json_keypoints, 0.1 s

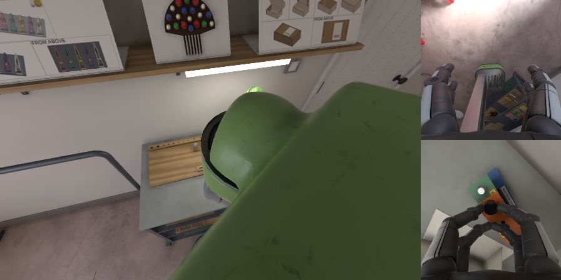R 202 -739 955, 0 0 -100, -16 -99 0, 20, tips 18 -17 147, 18 18 147, -18 7 143, -18 -5 143. L 47 569 1060, 0 0 -100, 100 -9 0, 126, tips 18 74 147, 18 -74 147, -18 -74 147, -18 74 147. Base. Head -60 52. Camera 69 -68 1666, 31 -54 -78, -87 -50 0
{"right": {"points": [202.5, -738.5, 1074.8, 205.3, -719.0, 954.8, 198.9, -758.1, 954.8], "thumb": [18.0, -17.5, 146.9], "index": [18.4, 18.1, 146.9], "middle": [-18.4, 6.6, 142.9], "ring": [-18.4, -5.1, 143.0]}, "left": {"points": [47.6, 569.5, 1179.7, 119.9, 562.5, 1059.4, -25.6, 575.7, 1059.9], "thumb": [18.4, 74.0, 146.6], "index": [18.4, -74.1, 146.5], "middle": [-18.4, -74.1, 146.5], "ring": [-18.4, 74.1, 146.5]}, "base": [0.0, 0.0, 0.000], "head": [-1.049, 0.901]}

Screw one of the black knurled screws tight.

{"right": {"points": [202.2, -738.4, 1075.9, 204.0, -726.2, 955.9, 200.1, -750.8, 955.9], "thumb": [18.0, -13.5, 145.9], "index": [18.4, 12.7, 145.4], "middle": [-18.4, 4.1, 142.4], "ring": [-18.4, -2.6, 142.5]}, "left": {"points": [47.6, 570.0, 1179.5, 119.9, 562.8, 1059.2, -25.6, 576.0, 1059.7]}, "base": [0.0, -0.1, -0.001], "head": [-1.051, 0.901]}
